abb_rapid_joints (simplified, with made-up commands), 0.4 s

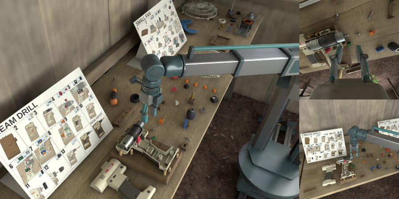R joints 46 95 192 192 0 -95 59, 636 -604 128, 1 0 -100, -97 26 -1, 38. Torso joints 607. Base. Camera 1345 -275 920, -67 -31 -67, -46 89 5
MoveAbsJ [45.9,95.4,192.2,192.3,0.4,-95.2,59.3], v10, fine, tool0;
g_MoveTo 38.2;
Set_torso [606.6];
Set_base [0.0,0.0,0.0];

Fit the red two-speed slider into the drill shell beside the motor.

MoveAbsJ [53.8,96.0,151.7,151.7,-0.2,-95.7,75.2], v500, fine, tool0;
Set_base [0.2,0.0,0.0];
